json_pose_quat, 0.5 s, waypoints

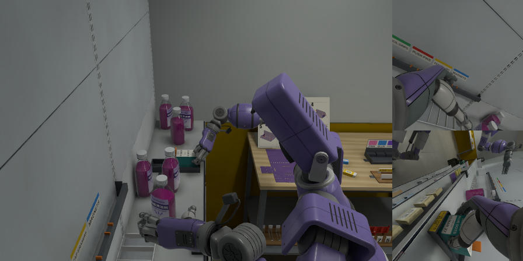R 509 -379 61, 62 13 -77, -22 98 -1, 53, tips 15 12 124, 24 80 125, 6 80 125, -10 43 56. L 414 280 337, 44 -81 -39, -88 -48 -1, 96, tips 15 12 123, 21 -106 124, 4 -106 125, -13 -107 122. Base. Camera 212 830 873, 21 -85 -48, -97 -23 -1
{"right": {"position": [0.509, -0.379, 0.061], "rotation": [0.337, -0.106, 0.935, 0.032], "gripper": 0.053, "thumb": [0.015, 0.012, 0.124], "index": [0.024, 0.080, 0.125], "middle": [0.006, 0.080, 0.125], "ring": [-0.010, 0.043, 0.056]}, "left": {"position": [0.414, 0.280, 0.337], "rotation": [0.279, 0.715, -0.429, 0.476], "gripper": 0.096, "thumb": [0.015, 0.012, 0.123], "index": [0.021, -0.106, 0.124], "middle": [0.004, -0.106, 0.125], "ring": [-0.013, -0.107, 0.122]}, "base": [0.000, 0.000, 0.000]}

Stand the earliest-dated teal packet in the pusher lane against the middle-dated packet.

{"right": {"position": [0.507, -0.380, 0.059], "rotation": [0.336, -0.107, 0.935, 0.033], "gripper": 0.055, "thumb": [0.015, 0.011, 0.124], "index": [0.024, 0.081, 0.125], "middle": [0.006, 0.081, 0.125]}}
